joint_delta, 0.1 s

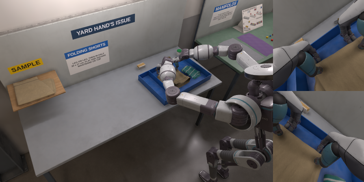R joints 119 26 -108 69 -106 53 -130, 939 -100 855, -15 0 -99, 99 5 -15, 21, tips 22 36 154, 30 78 155, 6 77 155. L joints 104 23 -79 66 58 -67 41, 951 76 859, -15 1 -99, -99 8 15, 23, tips 21 -36 153, 30 -80 154, 6 -80 155. Torso joints 418. Base. Camera -169 1273 2328, 54 -42 -73, -60 -80 2

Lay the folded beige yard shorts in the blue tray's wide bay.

R501507494518461479533504t500498499i500501500m500501500 L495510499520472522521504t500501500i500498500m500498500 B500500500
